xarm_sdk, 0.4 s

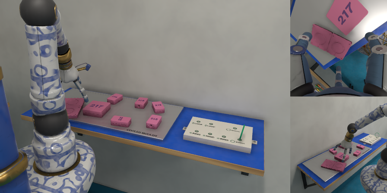R 377 148 117, 31 7 -95, -91 -25 -31, 142, tips 0 -80 147, 69 39 147, -69 40 147. Base. Camera -530 -577 584, 85 35 -40, 38 -92 0
arm.set_servo_cartesian([376.6, 148.3, 116.5, -161.7, -0.8, -74.8])
arm.set_gripper_position(850)
arm.move_thumb(0.0, -79.7, 146.6)
arm.move_index(68.9, 39.5, 146.6)
arm.move_middle(-69.2, 39.9, 146.7)
base.move(0.0, 0.0, 0.0)

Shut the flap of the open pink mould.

arm.set_servo_cartesian([375.5, 192.7, 79.6, -160.1, -0.3, -65.7])
arm.move_thumb(0.0, -79.4, 146.5)
arm.move_index(68.9, 39.4, 146.6)
arm.move_middle(-69.1, 39.9, 146.8)
base.move(-0.1, -0.1, 0.0)
